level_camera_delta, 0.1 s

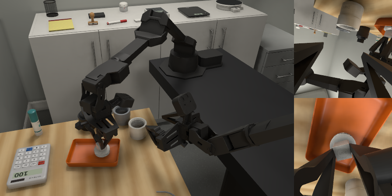R -139 533 533, 0 100 -2, -61 1 79, 24. L 26 470 557, -66 25 71, -73 1 -68, 66. Camera 573, 0 57 82, 100 0 0

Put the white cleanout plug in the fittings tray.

R500500500500500500521 L500500500500500500500
